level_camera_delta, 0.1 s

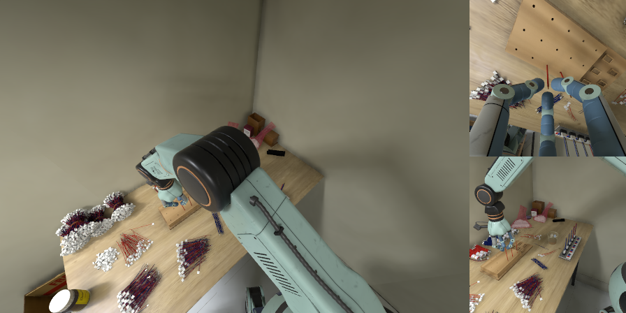R -235 668 326, 6 100 3, 75 -6 65, 12, tips 0 -14 147, 12 7 147, -12 7 146. Base. Camera 796, 0 76 66, 100 0 0

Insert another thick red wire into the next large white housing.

R502512501500500500501t500501500i500499499m500500500 B500500500
